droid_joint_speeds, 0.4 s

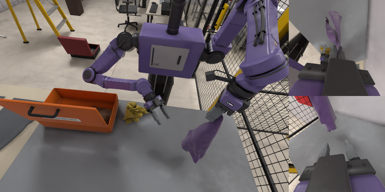R joints 37 47 111 139 -155 -60 62, 415 19 1041, 63 64 -44, 72 -69 3, 52. L joints 170 1 9 96 30 -78 87, 498 155 1262, 11 -18 -98, 85 -50 18, 6. Torso joints 835. Base. Camera 764 -62 1657, -62 -5 -78, -14 99 4

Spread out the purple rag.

[0.35, -0.02, -0.33, -0.01, -0.17, -0.12, 0.43, 0.45, -0.01, 0.01, 0.00, -0.01, 0.00, -0.01, 0.16, 0.96, -0.001, 0.000, 0.000, 0.000]
